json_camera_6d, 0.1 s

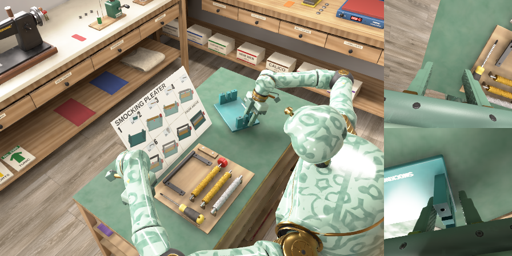R 249 -34 1500, -28 76 59, 38 65 -66, 38. L -149 244 1050, 4 70 71, 49 -64 60, 52. Base. Camera 1097, -4 -70 -71
{"right": {"position": [0.249, -0.034, 1.500], "rotation": [0.880, -0.042, 0.473, 0.384, 0.648, -0.657], "gripper": 0.038}, "left": {"position": [-0.149, 0.244, 1.050], "rotation": [-0.871, -0.325, 0.367, 0.489, -0.635, 0.597], "gripper": 0.052}, "base": [0.000, 0.000, 0.000]}

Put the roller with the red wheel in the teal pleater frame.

{"right": {"position": [0.249, -0.053, 1.481], "rotation": [0.880, -0.043, 0.473, 0.385, 0.648, -0.658], "gripper": 0.038}, "left": {"position": [-0.149, 0.244, 1.049], "rotation": [-0.871, -0.326, 0.367, 0.489, -0.635, 0.598], "gripper": 0.052}, "base": [0.000, 0.000, -0.001]}
